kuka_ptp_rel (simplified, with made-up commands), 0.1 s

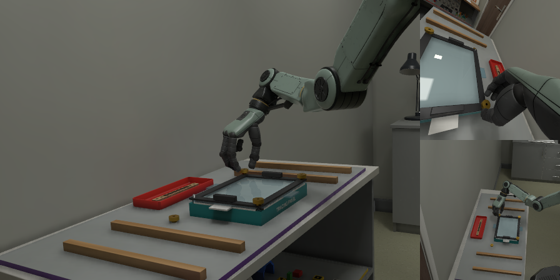R joints 59 39 59 37 -98 -88, 492 -463 90, 0 -1 -100, 82 57 0, 31, tips 20 31 149, 31 81 150, 9 82 150, -13 49 79. Torso joints 665. Base. Camera 274 880 370, 23 -96 -15, -97 -22 -6

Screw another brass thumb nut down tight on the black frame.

PTP_REL {A1 -0.29, A2 1.71, A3 -3.49, A4 -0.40, A5 -0.79, A6 -3.85}
